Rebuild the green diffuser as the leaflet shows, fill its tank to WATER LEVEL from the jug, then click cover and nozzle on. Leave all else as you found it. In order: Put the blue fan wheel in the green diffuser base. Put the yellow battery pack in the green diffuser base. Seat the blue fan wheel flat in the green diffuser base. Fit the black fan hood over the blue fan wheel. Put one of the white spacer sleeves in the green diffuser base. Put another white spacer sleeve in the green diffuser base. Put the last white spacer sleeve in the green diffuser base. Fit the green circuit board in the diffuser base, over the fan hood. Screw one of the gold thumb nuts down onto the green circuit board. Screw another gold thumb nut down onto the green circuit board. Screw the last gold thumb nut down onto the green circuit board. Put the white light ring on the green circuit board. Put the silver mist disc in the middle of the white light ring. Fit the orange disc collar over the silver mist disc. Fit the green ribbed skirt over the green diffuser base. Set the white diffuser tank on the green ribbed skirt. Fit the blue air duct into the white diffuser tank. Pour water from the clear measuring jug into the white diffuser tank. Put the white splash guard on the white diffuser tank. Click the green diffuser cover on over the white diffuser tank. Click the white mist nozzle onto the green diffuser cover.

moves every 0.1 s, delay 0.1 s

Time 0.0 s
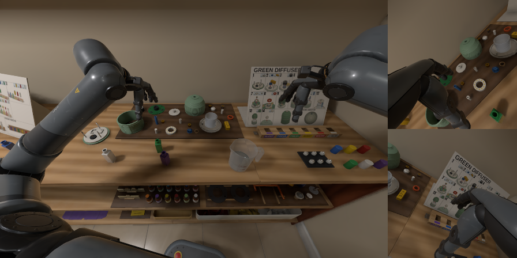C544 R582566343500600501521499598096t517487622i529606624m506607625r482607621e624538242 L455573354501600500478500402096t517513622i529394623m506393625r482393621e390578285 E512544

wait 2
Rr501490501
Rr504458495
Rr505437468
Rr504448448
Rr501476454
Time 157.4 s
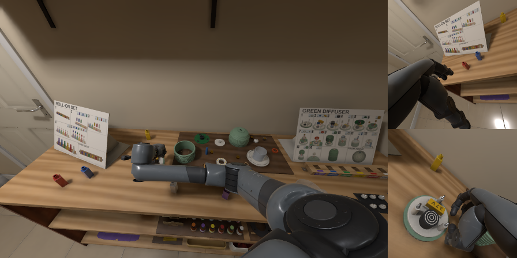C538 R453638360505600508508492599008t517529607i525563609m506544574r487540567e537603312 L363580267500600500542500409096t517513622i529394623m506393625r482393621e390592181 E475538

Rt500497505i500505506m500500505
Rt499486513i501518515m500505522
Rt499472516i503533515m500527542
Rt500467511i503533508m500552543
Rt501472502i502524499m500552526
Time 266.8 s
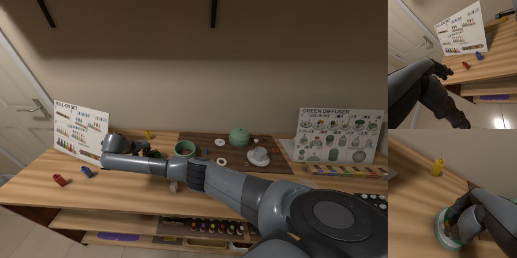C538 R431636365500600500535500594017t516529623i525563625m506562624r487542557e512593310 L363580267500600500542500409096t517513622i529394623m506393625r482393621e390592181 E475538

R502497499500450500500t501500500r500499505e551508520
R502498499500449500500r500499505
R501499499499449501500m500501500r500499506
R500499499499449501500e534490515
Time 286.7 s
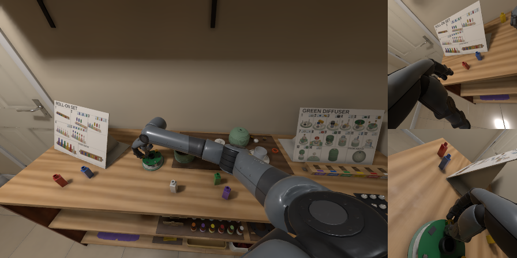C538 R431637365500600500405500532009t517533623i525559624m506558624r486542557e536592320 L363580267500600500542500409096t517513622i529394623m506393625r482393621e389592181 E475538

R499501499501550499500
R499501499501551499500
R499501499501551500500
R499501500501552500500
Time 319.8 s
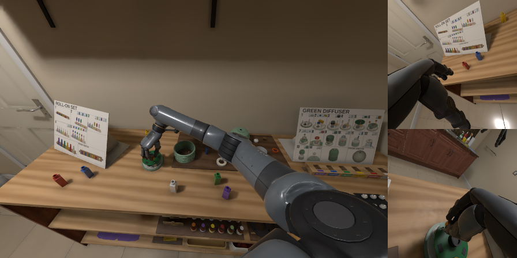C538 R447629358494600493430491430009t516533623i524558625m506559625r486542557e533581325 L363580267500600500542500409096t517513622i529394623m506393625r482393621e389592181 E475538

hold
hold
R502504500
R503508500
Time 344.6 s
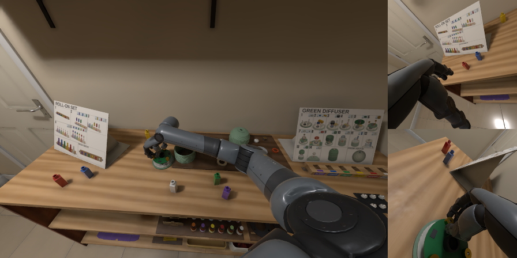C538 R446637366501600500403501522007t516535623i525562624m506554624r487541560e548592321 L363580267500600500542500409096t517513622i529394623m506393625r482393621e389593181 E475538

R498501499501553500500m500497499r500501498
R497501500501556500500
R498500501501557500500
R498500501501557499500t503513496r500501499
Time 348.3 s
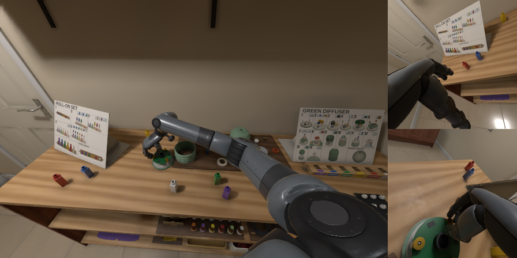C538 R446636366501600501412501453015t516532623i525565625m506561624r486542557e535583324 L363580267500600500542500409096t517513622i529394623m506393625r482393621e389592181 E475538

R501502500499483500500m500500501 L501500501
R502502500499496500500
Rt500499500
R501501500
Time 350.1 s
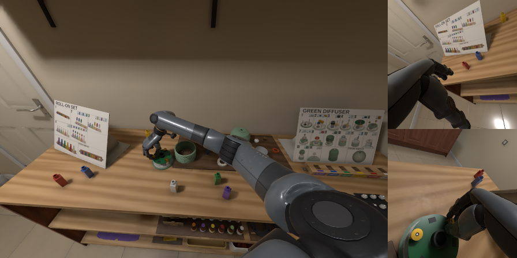C538 R446637366501600500405501470009t516535623i525562625m506560624r487541563e542587324 L363580268500600500542500409096t517513622i529394623m506393625r482393621e390592181 E475538

R500501498500550500500i499492497r500500497
R499501499501551500500m500494497
R499501499501551500500r500501497e501526482
R498501499501553500500
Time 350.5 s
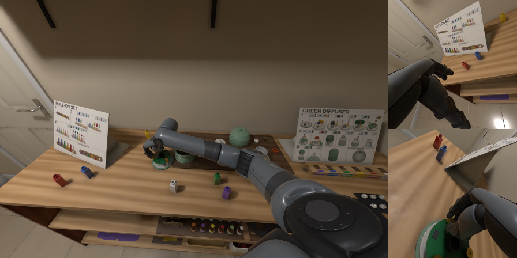C538 R446637365501600499406501535009t516536623i525561625m506560624r487541560e549595319 L363580268500600500542500409096t517513622i529394623m506393625r482393621e390593181 E475538

R498501500501555500500
R498501500501557499500t503512496m500495498r500501498
R498501501501556499500
R498501501501556499500e451496492
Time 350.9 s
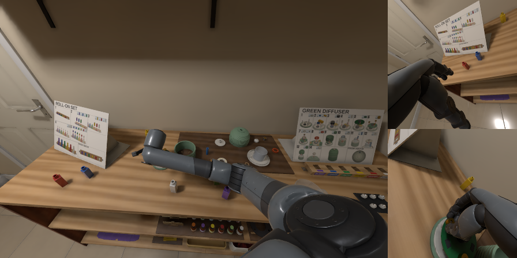C538 R445637365500600499472501596009t516535624i525561625m506560624r487542557e534605309 L363580268500600500542500409096t517513622i529394623m506393625r482393621e389593181 E475538

R498500502501554498500e452484498 L500500500
R499500501502536498500
R500500501501514499500t504514496i499494499
hold
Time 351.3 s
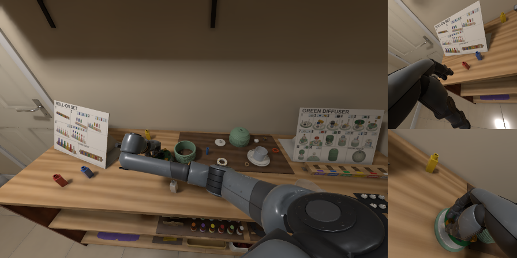C538 R445637365500600500534500594009t516535623i525561624m506560624r486542556e521601308 L363580267500600500542500409096t517513622i529394623m506393625r482393621e390593181 E475538

hold
Rt503511497i500495498m500496499
Rt501504499i500498499m500499500
Rt499500500i500501500m500501500
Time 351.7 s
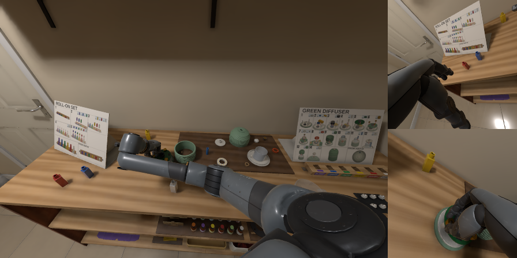C538 R445637365500600500535500594009t517535624i525561625m506559624r486542556e520601308 L363580267500600500542500409096t517513622i529394623m506393625r482393621e389593181 E475538

Rt500499500i500501500m500501500
Rt500498500i500502500m500502500
Rt500498500i500502500m500503500
Rt500497500i500503500m500504500
Rm500502500
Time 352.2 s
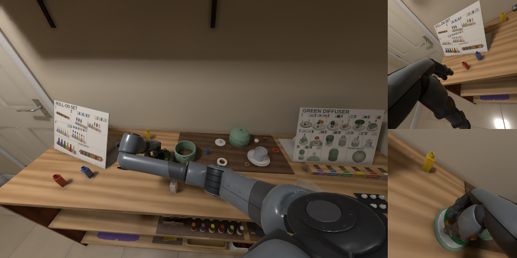C538 R445637365500600500535500594015t516532624i525563625m506562624r486542556e520601308 L363580267500600500542500409096t517513622i529394623m506393625r482393621e390593181 E475538

Rr500499502
Rr500499505
Ri500499500r500499505
Rt501499500r500499506
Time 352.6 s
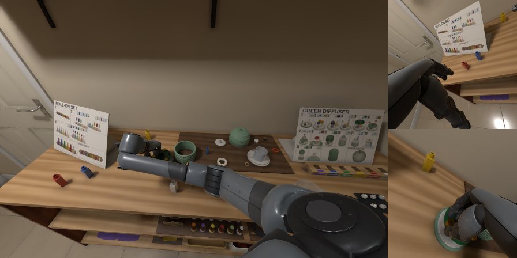C538 R445637365500600500535500594019t516530624i525565625m506564624r487541559e520601308 L363580267500600500542500409096t517513622i529394623m506393625r482393621e390593181 E475538

R500499500500497500500r500499505
R500498500500478500500m500501501r500499505
R501497500500457500500
R503497500499447500500e552501514
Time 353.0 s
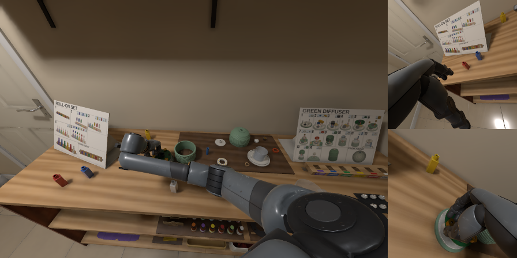C538 R445637366500600500521500598019t517529624i525564625m506564624r487540565e525602309 L363580267500600500542500409096t517513622i529394623m506393625r482393621e390593181 E475538

R503497500499444501500
R502498500499443501500
R501499500499444501500
R500498501499446501500
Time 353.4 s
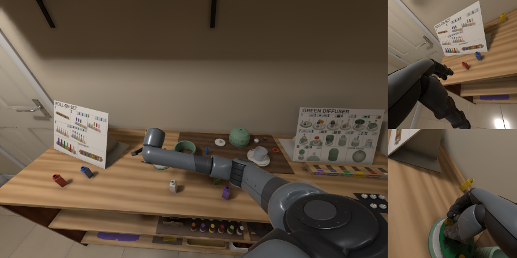C538 R445636365502600500434501575020t517529624i525564625m506565625r487540567e547598316 L363580267500600500542500409096t517513622i529394623m506393625r482393621e389593181 E475538

R500498501499448501500
R501498501499449502500
R501498501499450502500
R500499501499450501500
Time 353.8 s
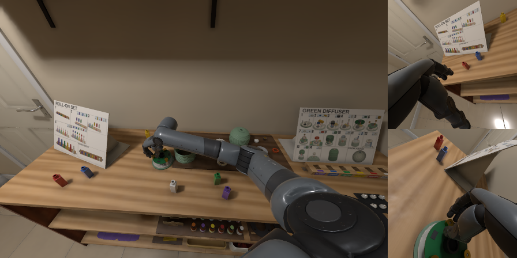C538 R445636365501600501401501515020t517529624i525564625m506565625r487540567e548591321 L363580267500600500542500409096t517513622i529394623m506393625r482393621e389593181 E475538

R500500501499450500500
R500502501499456501500
R500503500499475501500t499498500
R500502500499493500500
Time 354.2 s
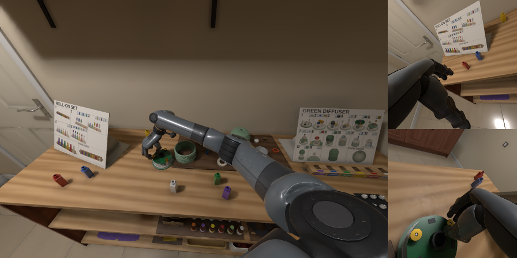C538 R446637366500600501418500442019t517529624i525564625m506565625r487540567e529581324 L363580267500600500542500409096t517513622i529394623m506393625r482393621e390592181 E475538

hold
hold
Rm500500499
R500501500
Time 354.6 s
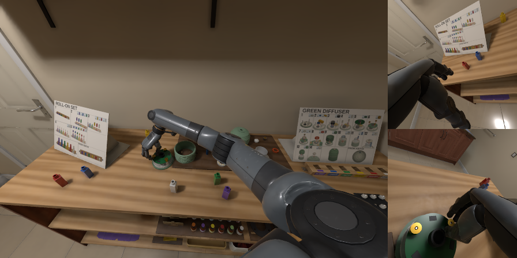C538 R445637366500600500420500440019t516529623i525564625m506565625r487540567e528580324 L363580267500600500542500409096t517513622i529394623m506393625r482393621e389593181 E475538

hold
hold
R501500501
R501500502
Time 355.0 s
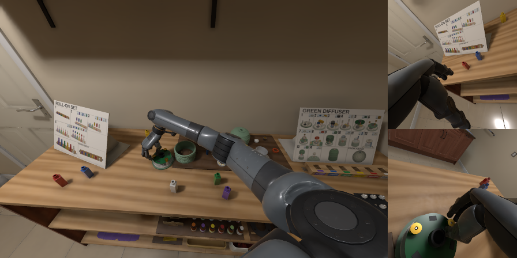C538 R445637366500600500420500440018t516530623i525564625m506565624r487540567e528580324 L363580267500600500542500409096t517513622i529394623m506393625r482393621e389593181 E475538

R500500502
hold
Rt501498500
hold
Rt500499500i500498499
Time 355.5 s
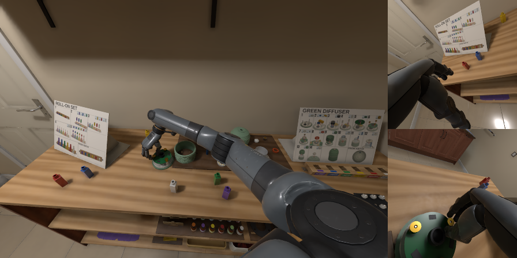C538 R445637366500600500420500440019t517529623i525564625m506565624r487540567e527580324 L363580267500600500542500409096t517513622i529394623m506393625r482393621e390592181 E475538

Rt500503501i499494500m500496501
Rm500496500
Rt500504500i500501500m500495500
Rt500506500m500494500
Rt500502499i500501499
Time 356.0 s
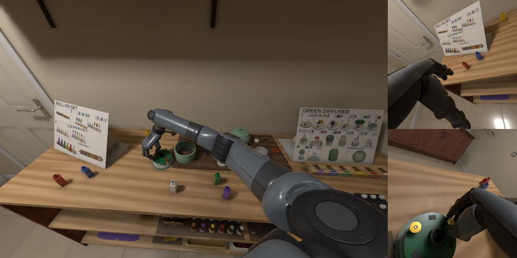C538 R445637366500600500420500440012t517533624i525563625m506560625r487540567e527580324 L363580267500600500542500409096t517513622i529394623m506393625r482393621e390593181 E475538

Ri500498500m500499500
Rt501506498i500496499m500498498r500500499
Rt501511497i500494499m500496497r500500497
R501500500500515500500
R500500500500535499500r500500497
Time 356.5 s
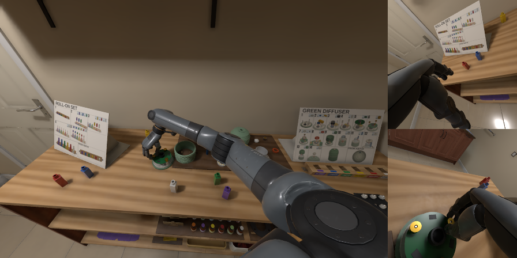C538 R446637366501600500415500448009t517534623i525562625m506558624r487540564e531582324 L363580267500600500542500409096t517513622i529394623m506393625r482393621e390592181 E475538

R501500499501546499500r500500497
R501501499501549500500t501511497i500494498m500495498r500500497e540527488
R500501499500550501500t502512496m500494497r500500497
R499501499501551500500r500500497
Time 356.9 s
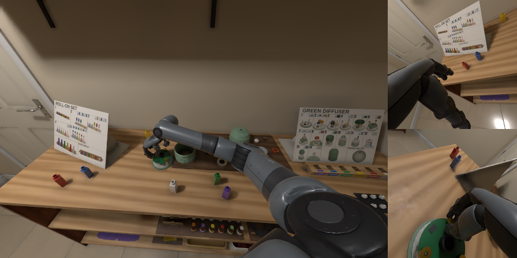C538 R445637366501600499402501519009t516535623i525562625m506559624r487540561e547592320 L363580267500600500542500409096t517513622i529394623m506393625r482393621e389593181 E475538

R499501499501551500500
R499500499501553500500i499494498r500501498
R499500500501555499500
R499500501501556499500
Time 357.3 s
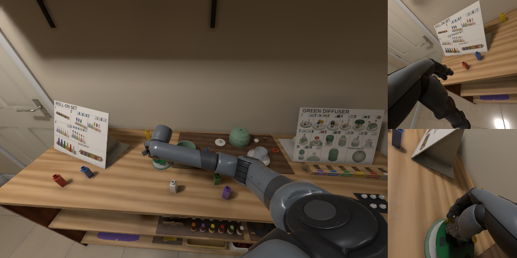C538 R445637366500600499445501584009t516535623i525562625m506558624r487541558e543601314 L363580267500600500542500409096t517513622i529394623m506393625r482393621e389593181 E475538

R499501501501557499500r500501499
R499500500501557499500e449499488
R500500500501553498500
R500500500501532498500m500495498r500501499
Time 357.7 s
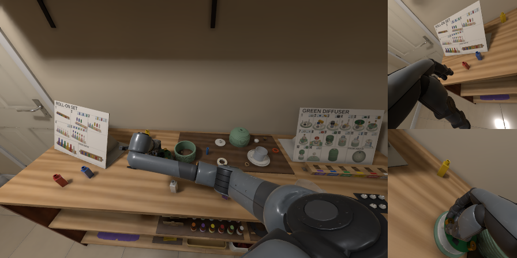C538 R445637366499600500525501597009t516535623i525561624m506558624r487542557e524603308 L363580267500600500542500409096t517513622i529394623m506393625r482393621e390593181 E475538

R501500499501511498500
R501499499500502499500
Rt502508498i500496499m500496499
R501500500
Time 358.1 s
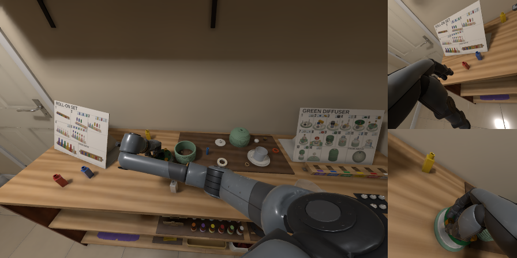C538 R445637366500600500535500594009t516535623i525561624m506559624r486543556e520602307 L363580267500600500542500409096t517513622i529394623m506393625r482393621e390593181 E475538

Rt502506498m500497499
Rt500502499i500499499m500499499
Rt499500500i500501500m500501500
Rt500499500i500501500m500502500
Rt500499500i500502500m500502500
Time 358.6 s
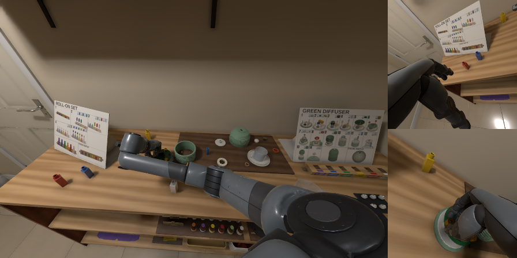C538 R445637366500600500535500594012t516533624i525563625m506560624r486543556e520602308 L363580267500600500542500409096t517513622i529394623m506393625r482393621e390593181 E475538

Rt500498500i500502500m500503500
Rt500498500i500503500
Ri500502500
Ri500499500
R500499500
R500498500500496500500
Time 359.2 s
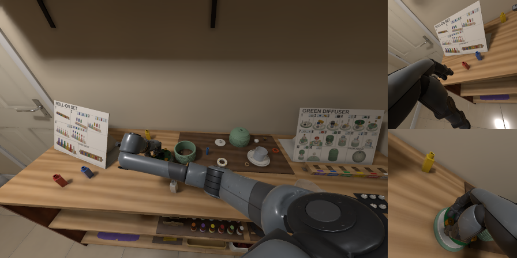C538 R445637366500600500535500594016t516531623i525565625m506562624r486543556e520602308 L363580267500600500542500409096t517513622i529394623m506393625r482393621e390593181 E475538

R500498500500476500500e525503509
R501498500499455500500t500499500m500501500r500499503
R502497500499446500500r500499505
R501496500499444501500m500501500r500499505e547494514
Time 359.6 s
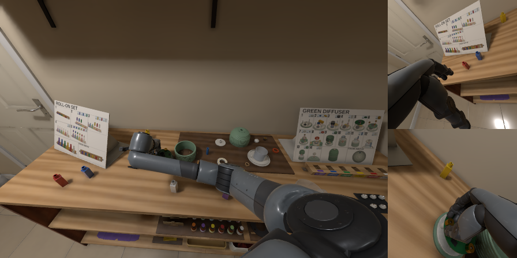C538 R445636366501600500479500598017t516530623i525564624m506563624r487542559e535603312 L363580267500600500542500409096t517513622i529394623m506393625r482393621e390593181 E475538

R501498499499444501500m500501500r500499505e541487515
R500499499499445501500i500501500m500501500r500499505
R500499500499446502500
R501498501499448502500t501499500
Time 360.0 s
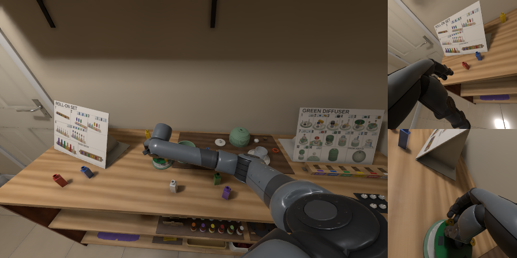C538 R445636366502600500419501558018t516530623i525564624m506564624r487540565e547598317 L363580267500600500542500409096t517513622i529394623m506393625r482393621e390593181 E475538

R501498502499449501500
R500498501499449501500r500500501
R499499501498450501500
R499500501498452501500t499499500
